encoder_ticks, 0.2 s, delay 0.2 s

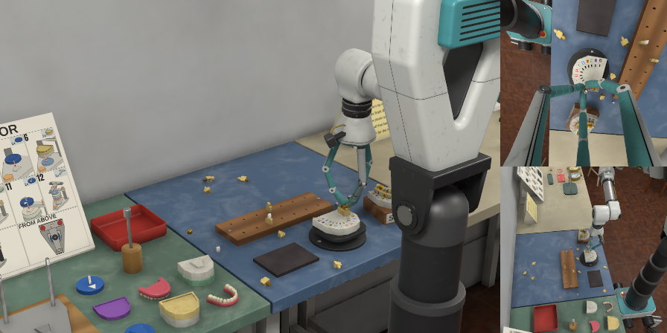R joints 68 53 -108 135 51 -77 108, 370 -165 90, 5 -2 -100, 94 -32 6, 6, tips 0 -4 198, 11 4 200, -12 5 200. Torso joints 516. Base. Camera -753 879 869, 74 -52 -42, -58 -82 -1
2826,2655,818,3589,2633,1167,3282,6,0,-4,198,11,4,200,-12,5,200,516,0,0,2048

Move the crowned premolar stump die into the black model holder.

2820,2654,811,3583,2623,1176,3293,0,0,-1,198,-4,2,195,3,1,195,516,0,0,2048
